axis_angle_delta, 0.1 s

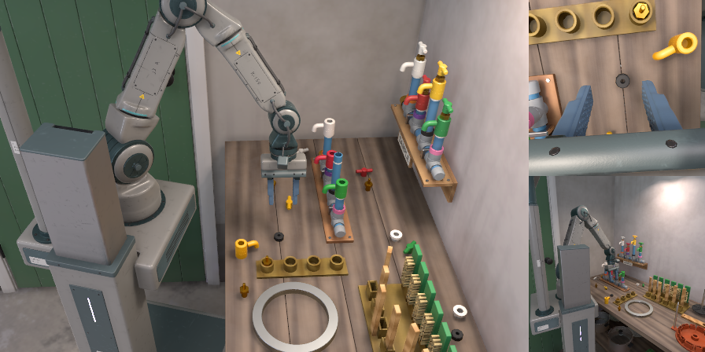R 162 -370 918, -23 -7 -97, -27 96 0, 49. Base. Camera -893 -564 1898, 75 17 -64, 23 -97 1

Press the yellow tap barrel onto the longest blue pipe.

position: -2.5 3.3 -2.5; rotation: 0.03 -0.14 -0.99 16.1
base: 0.0 0.0 0.0
